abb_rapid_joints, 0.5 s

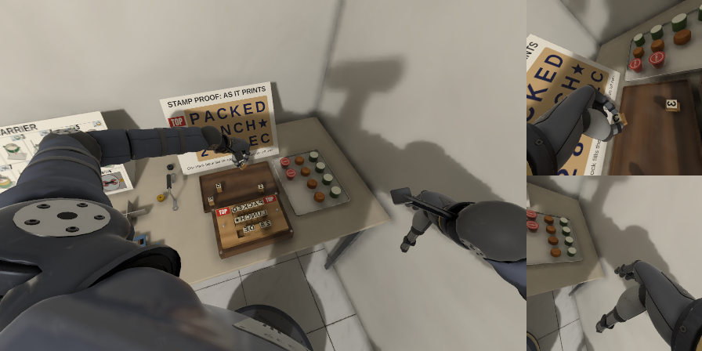R joints 52 45 -59 133 35 -98 69, 459 -146 260, 0 0 -100, 100 0 0, 96, tips 15 -12 123, 21 106 124, 4 106 125, -13 107 122, -28 104 102. L joints 45 65 -71 90 53 -33 28, 555 378 80, 1 1 -100, -98 17 -1, 6, tips 15 -31 124, 16 -60 125, 7 -43 72, -10 -40 64, -21 -39 58. Torso joints 785. Base. Head 29 52. Camera 116 37 709, 53 30 -79, 49 -87 0
T_ROB_R: MoveAbsJ [51.9,44.7,-58.6,132.5,35.4,-97.8,68.6], vmax, fine, tool0;
T_ROB_R: g_MoveTo 96.0;
T_ROB_R: Set_thumb [14.9,-12.0,123.1];
T_ROB_R: Set_index [21.1,105.7,124.2];
T_ROB_R: Set_middle [3.9,106.3,125.3];
T_ROB_R: Set_ring [-12.5,106.7,121.6];
T_ROB_R: Set_little [-28.1,104.4,102.2];
T_ROB_L: MoveAbsJ [45.3,64.7,-71.5,89.6,52.9,-32.6,27.9], vmax, fine, tool0;
T_ROB_L: g_MoveTo 5.5;
T_ROB_L: Set_thumb [15.0,-31.1,124.2];
T_ROB_L: Set_index [15.7,-59.8,125.0];
T_ROB_L: Set_middle [6.7,-43.4,72.1];
T_ROB_L: Set_ring [-9.6,-40.2,64.2];
T_ROB_L: Set_little [-21.2,-38.9,58.2];
Set_torso [784.7];
Set_base [0.0,0.0,0.0];
Set_head [29.4,52.3];

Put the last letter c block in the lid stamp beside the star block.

T_ROB_L: MoveAbsJ [47.4,74.1,-73.4,99.5,99.3,-33.2,-38.5], vmax, fine, tool0;
T_ROB_L: g_MoveTo 0.0;
T_ROB_L: Set_thumb [15.8,-42.0,121.2];
T_ROB_L: Set_index [17.6,-49.9,122.1];
T_ROB_L: Set_middle [6.7,-43.6,66.5];
T_ROB_L: Set_ring [-9.5,-40.2,58.6];
T_ROB_L: Set_little [-20.3,-39.5,54.3];
